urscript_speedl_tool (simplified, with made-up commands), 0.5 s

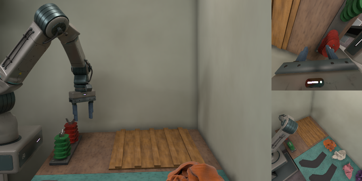R -248 362 1554, -1 100 1, -84 0 -55, 62. Base. Camera 478, -1 16 99, 100 3 0

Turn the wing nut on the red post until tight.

speedl(in_tool([-0.064, 0.077, 0.000, -0.01, 0.00, -0.17]), a=5)
rq_move(111)
set_base([0.000, 0.000, 0.000])
